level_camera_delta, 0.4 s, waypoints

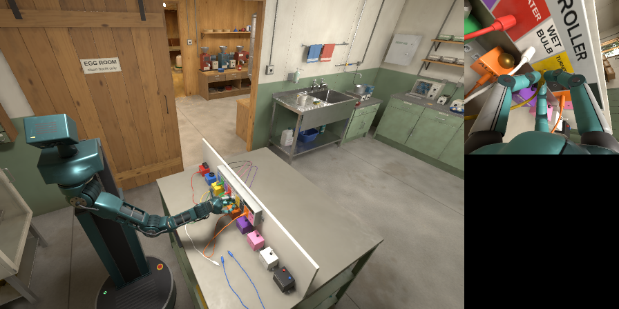R 30 920 858, 84 33 43, 54 -47 -70, 6, tips 0 -11 151, 11 6 150, -10 6 151. Base. Camera 1943, 2 56 83, 100 -3 0

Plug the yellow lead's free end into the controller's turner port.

R505500503500500500528t500530479i465480468m536479465 B500500500
